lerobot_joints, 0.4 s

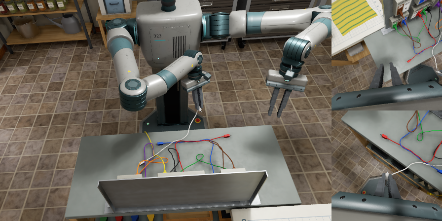R joints 91 -7 -96 132 71 -91 112, 329 126 64, 25 12 -96, 46 -89 1, 11. L joints 126 73 -110 122 98 -81 28, 527 391 226, 29 -11 -95, -34 -94 0, 22. Torso joints 689. Base. Camera 1130 -25 1002, -64 -1 -77, 4 100 -5
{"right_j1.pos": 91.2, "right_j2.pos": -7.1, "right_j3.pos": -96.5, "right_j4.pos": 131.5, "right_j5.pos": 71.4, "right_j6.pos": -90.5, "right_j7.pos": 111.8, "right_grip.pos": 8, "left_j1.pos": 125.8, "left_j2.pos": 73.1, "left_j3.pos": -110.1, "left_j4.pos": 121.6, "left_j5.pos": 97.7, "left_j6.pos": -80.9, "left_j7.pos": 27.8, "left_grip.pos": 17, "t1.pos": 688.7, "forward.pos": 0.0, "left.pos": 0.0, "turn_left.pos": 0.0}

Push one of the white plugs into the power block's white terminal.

{"right_j1.pos": 91.7, "right_j2.pos": -10.9, "right_j3.pos": -96.9, "right_j4.pos": 129.2, "right_j5.pos": 70.4, "right_j6.pos": -87.1, "right_j7.pos": 102.9, "right_grip.pos": 0, "left_j1.pos": 125.9, "left_j2.pos": 73.1, "left_j3.pos": -110.1, "left_j4.pos": 121.6, "left_j5.pos": 97.8, "left_j6.pos": -81.1, "left_j7.pos": 27.8, "left_grip.pos": 17, "t1.pos": 687.3, "forward.pos": 0.1, "left.pos": 0.0, "turn_left.pos": 0.0}
